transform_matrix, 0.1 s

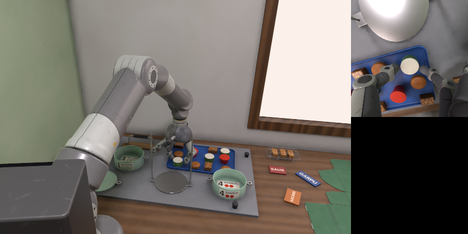R 686 -300 45, 0 0 -100, 57 82 0, 48, tips 0 -37 176, 30 125 157, 0 34 178, -30 125 157. Base. Camera -344 -183 777, 89 -9 -45, -9 -100 1
matrix: -0.819 0.573 -0.001 0.686 0.573 0.819 0.002 -0.300 0.002 0.001 -1.000 0.045; gripper: 0.048; thumb: 0.000 -0.037 0.176; index: 0.030 0.125 0.157; middle: 0.000 0.034 0.178; ring: -0.030 0.125 0.157
base: 0.000 0.000 0.000

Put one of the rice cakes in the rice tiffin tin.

matrix: -0.819 0.574 -0.001 0.686 0.574 0.819 0.002 -0.300 0.002 0.001 -1.000 0.045; gripper: 0.025; thumb: 0.000 -0.025 0.176; index: 0.030 0.125 0.156; middle: 0.000 0.022 0.178; ring: -0.030 0.125 0.156
